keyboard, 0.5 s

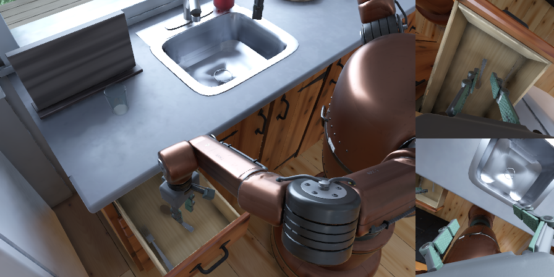R 139 471 851, 0 100 0, 11 0 99, 138. L -71 872 408, 0 100 0, -61 0 -79, 34. Camera 1693, 0 79 62, 100 0 0

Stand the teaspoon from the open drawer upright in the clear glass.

L> d3 f68 w1
